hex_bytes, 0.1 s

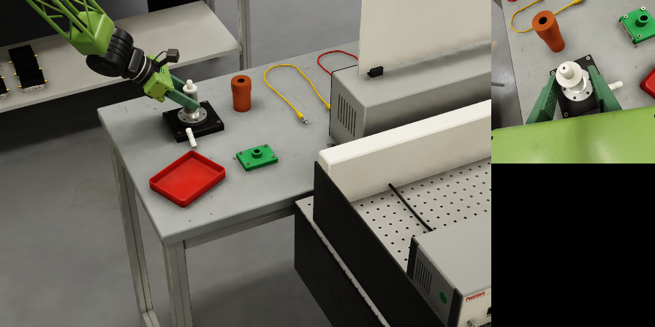R -158 1119 1587, 71 68 17, 23 0 -97, 50. Camera 1191, -2 64 77, 100 3 0

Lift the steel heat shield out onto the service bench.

800800800800800800C40
